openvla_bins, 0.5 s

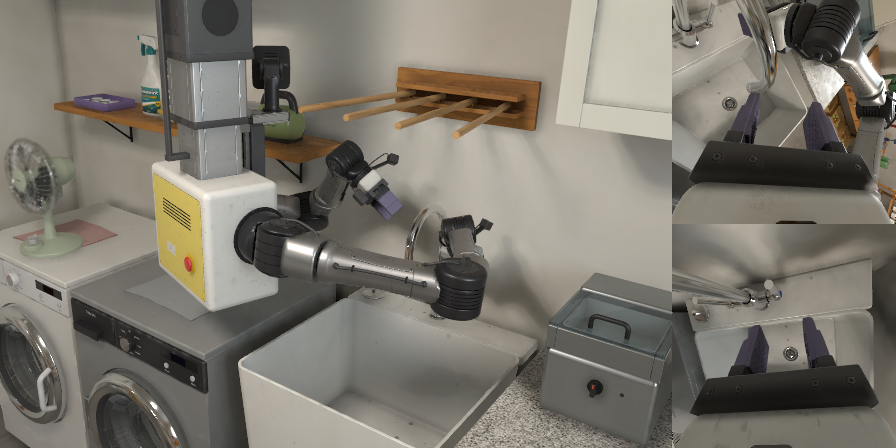R 332 123 1736, 22 61 76, 81 33 -49, 44. L 139 -35 1663, 68 74 -6, 10 -17 -98, 55. Base. Camera 1766, 2 -94 -35

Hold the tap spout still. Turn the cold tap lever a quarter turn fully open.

128 128 128 128 128 128 121 128 128 128 128 128 128 149 133 111 147
